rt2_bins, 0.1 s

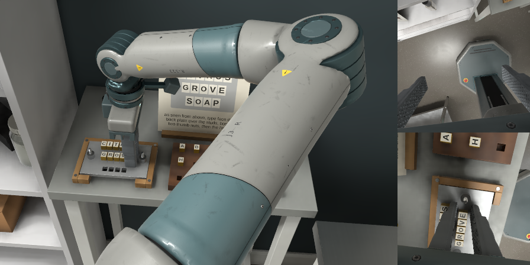R 556 -119 932, 0 0 -100, -99 -14 0, 24. L 331 161 1233, 0 0 -100, 0 -100 0, 128. Camera 6 -332 1611, 69 9 -72, 19 -98 6

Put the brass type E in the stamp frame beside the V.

0 128 128 129 128 128 128 197 128 128 128 128 128 128 0
